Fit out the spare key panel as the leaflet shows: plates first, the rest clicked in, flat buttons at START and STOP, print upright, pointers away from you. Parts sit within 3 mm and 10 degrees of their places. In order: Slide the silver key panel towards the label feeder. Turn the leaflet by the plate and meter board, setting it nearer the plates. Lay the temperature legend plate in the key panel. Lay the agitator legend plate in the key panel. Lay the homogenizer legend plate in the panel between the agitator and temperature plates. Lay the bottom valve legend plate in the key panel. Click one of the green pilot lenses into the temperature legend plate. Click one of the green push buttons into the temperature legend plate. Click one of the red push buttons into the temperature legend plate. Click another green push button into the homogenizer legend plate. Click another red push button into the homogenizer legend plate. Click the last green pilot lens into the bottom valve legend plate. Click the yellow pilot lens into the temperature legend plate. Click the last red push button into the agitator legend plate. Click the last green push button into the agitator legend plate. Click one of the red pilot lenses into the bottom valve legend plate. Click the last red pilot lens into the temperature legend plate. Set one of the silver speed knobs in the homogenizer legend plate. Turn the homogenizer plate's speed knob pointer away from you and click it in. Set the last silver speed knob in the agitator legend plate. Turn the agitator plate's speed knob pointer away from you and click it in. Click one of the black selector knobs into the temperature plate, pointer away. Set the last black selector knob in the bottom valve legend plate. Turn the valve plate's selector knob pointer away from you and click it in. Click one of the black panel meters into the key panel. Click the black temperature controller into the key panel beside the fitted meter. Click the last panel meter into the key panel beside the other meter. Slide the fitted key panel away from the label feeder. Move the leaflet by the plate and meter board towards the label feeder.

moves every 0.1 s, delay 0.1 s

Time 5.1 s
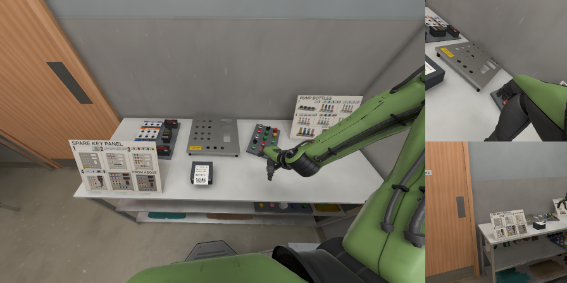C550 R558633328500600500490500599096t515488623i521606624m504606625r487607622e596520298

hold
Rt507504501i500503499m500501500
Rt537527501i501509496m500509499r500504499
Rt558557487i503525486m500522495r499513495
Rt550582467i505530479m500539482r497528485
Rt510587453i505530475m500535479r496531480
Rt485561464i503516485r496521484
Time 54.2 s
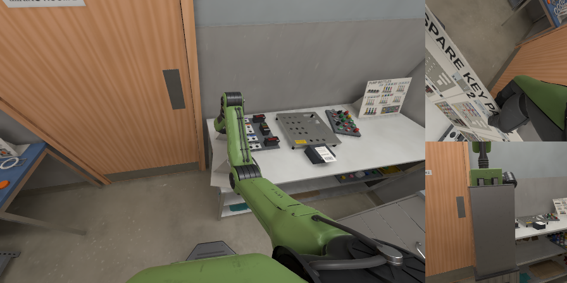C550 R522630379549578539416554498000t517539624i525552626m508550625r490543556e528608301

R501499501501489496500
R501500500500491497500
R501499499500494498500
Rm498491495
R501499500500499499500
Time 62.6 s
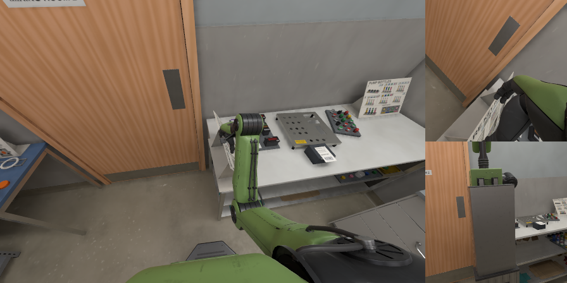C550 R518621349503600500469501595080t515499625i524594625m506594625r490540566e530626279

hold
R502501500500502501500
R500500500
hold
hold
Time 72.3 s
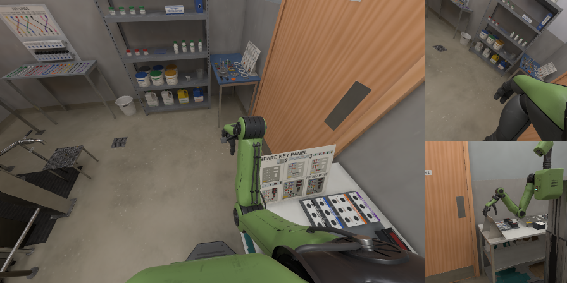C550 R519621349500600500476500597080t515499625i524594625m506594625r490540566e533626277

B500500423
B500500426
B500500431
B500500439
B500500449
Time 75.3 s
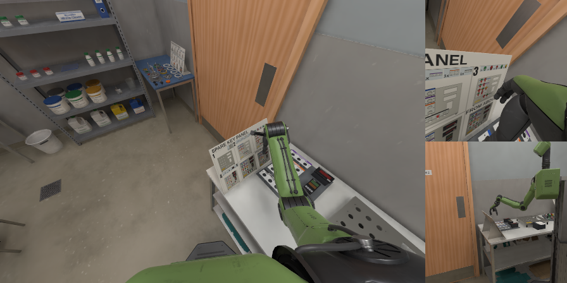C550 R578651370507599492544505589080t515499625i524594625m506594625r490540566e571620281

R551519506502515500500
R552518504503516500500
R552517502503516500500
R552517500503515500500
R552516498503515500500
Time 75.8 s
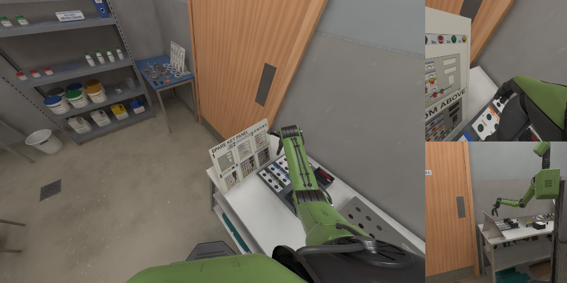C550 R605661372504600494568502573080t515499625i524594625m506594625r490540566e580614284

R549515496503514501500
R544513494503513501500
R537510493503511501500
R529507494503509500500
R517503496502505500500
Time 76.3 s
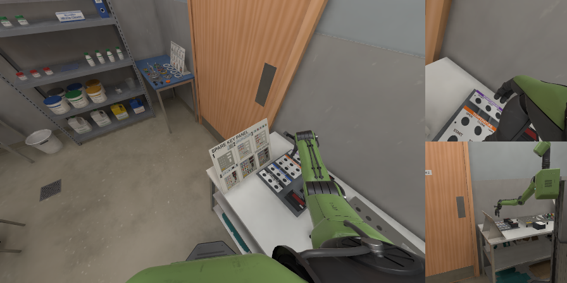C550 R627668371501600498583500555080t515500625i524594625m506594625r490540566e585607287

R506500498
hold
hold
hold
hold
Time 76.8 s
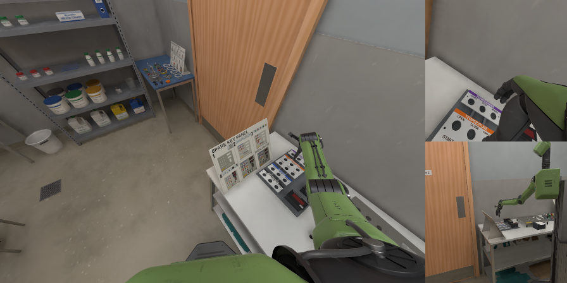C550 R630669370501600499585499553080t515499625i524594625m506594625r490540566e586607287

hold
R499500500
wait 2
R499502500
R499508500e500508500
R500516500e500517500
R500523501e500522500
R500527501e499523501
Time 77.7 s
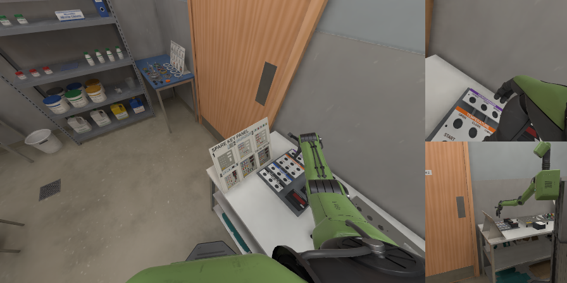C550 R630669370501600499585499553080t515499625i524594625m506594625r490540566e586607287

R500527501e499523501
R500525500e500523500
R499522500e500523499
R499518500e501523498
R500511500e501517498
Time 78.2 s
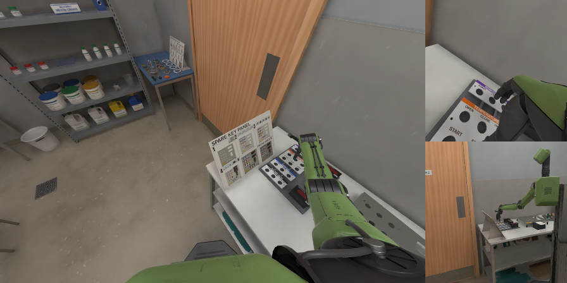C550 R630670370501600499585500553080t515499625i524594625m506594625r490540566e585607288

hold
hold
hold
hold
hold
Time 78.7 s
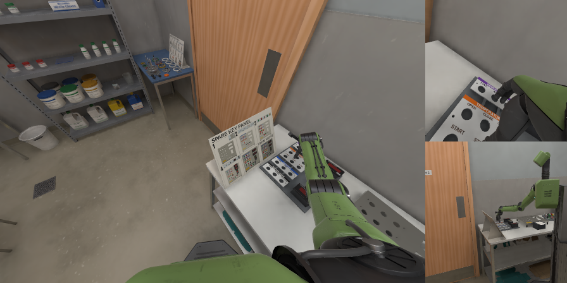C550 R630668370501600499585499553080t515499625i524594625m506594625r490540566e586607287

R497503498
R495506496
R496511496501500501500
R499514498501499501500
R500514500
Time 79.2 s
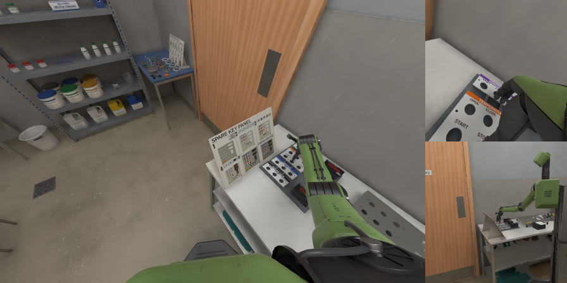C550 R629672369501600500585499553080t515499625i524594625m506594625r490540566e585608286

R500512501500498501500t500503500i500496500m500496500
R500509500t500504500i500495500m500495500
R500505500t500504500i500495500m500495500
Rt500504500i500495500m500495500
Rt500504500i500495500m500495500
